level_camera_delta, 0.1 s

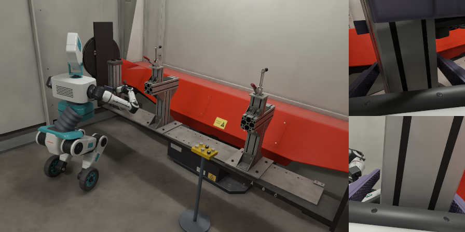R -577 818 2490, -85 -1 52, 52 -1 85, 128. L -505 909 2484, 91 -3 41, 41 1 -91, 128. Base. Camera 1043, 3 41 91, 100 -7 0

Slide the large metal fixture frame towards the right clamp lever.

R481494478503493499500 L511492465504509500500 B500500500
